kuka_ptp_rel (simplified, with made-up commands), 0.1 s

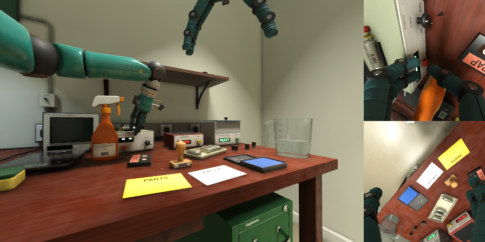R joints 158 39 -79 80 125 -103 -11, 437 41 294, 0 0 -100, 0 100 0, 126, tips 0 -75 146, 12 74 147, -12 74 147. L joints 116 75 -71 89 -107 107 -90, 603 387 102, 10 45 -89, -57 -71 -42, 13, tips 0 16 145, 12 -14 147, -12 -14 146. Torso joints 296. Camera 170 31 132, 94 34 1, 34 -94 0

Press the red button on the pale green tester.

R: PTP_REL {A1 0.09, A2 0.01, A3 0.03, A4 -0.01, A5 0.03, A6 -0.06, A7 0.03}
L: PTP_REL {A1 0.43, A2 -0.50, A3 -4.36, A4 2.79, A5 -2.15, A6 -0.70, A7 3.11}
